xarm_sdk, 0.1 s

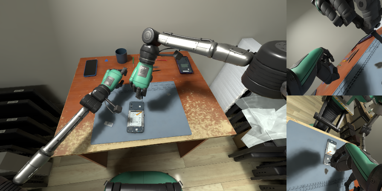R 470 0 847, 9 6 -99, -94 33 -7, 0, tips 13 38 125, 21 48 122, 4 54 123, -9 33 67, -19 34 62. L 590 99 824, 73 -26 -63, -52 38 -76, 10, tips 17 -29 107, 18 -65 108, 6 -43 74, -10 -40 66, -21 -40 60. Base. Head 0 44. Camera 148 0 1258, 60 0 -80, 0 -100 0
right.set_servo_cartesian([470.3, 0.4, 847.1, -176.0, 5.1, -109.1])
right.set_gripper_position(0)
right.move_thumb(13.2, 38.0, 124.6)
right.move_index(20.6, 48.1, 122.5)
right.move_middle(4.1, 53.6, 122.5)
right.move_ring(-8.8, 32.6, 67.3)
right.move_little(-19.3, 34.1, 62.3)
left.set_servo_cartesian([590.4, 98.7, 823.8, -129.8, 8.3, -116.4])
left.set_gripper_position(92)
left.move_thumb(17.3, -28.9, 106.6)
left.move_index(17.7, -65.4, 108.1)
left.move_middle(5.9, -43.2, 73.9)
left.move_ring(-9.7, -39.9, 65.8)
left.move_little(-20.9, -39.5, 59.5)
base.move(0.0, 0.0, 0.0)
head.move(0.1, 43.9)

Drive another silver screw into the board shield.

right.set_servo_cartesian([470.4, 0.5, 847.4, -176.0, 5.1, -109.1])
right.set_gripper_position(4)
right.move_thumb(11.0, 46.1, 121.7)
right.move_index(20.3, 46.6, 122.0)
right.move_middle(4.7, 49.0, 120.3)
right.move_ring(-9.0, 32.6, 66.8)
right.move_little(-18.3, 34.2, 62.6)
left.set_servo_cartesian([590.4, 98.8, 823.8, -129.8, 8.3, -116.4])
left.set_gripper_position(91)
left.move_thumb(17.3, -28.4, 106.8)
left.move_index(17.8, -64.7, 108.0)
left.move_middle(5.8, -43.3, 74.1)
left.move_ring(-9.7, -40.3, 65.1)
left.move_little(-20.7, -39.5, 59.7)
base.move(0.0, 0.1, 0.0)
head.move(0.2, 43.9)
